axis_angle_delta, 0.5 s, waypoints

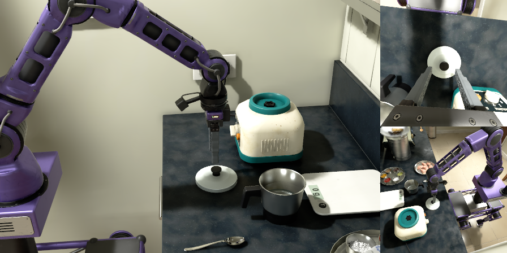R 524 77 93, -1 0 -100, -1 100 0, 54. Camera 435 -931 727, 3 88 -48, 100 -5 -4

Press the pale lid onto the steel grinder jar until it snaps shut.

position: 0.1 0.0 -2.7; rotation: -0.26 -0.97 0.00 0.1
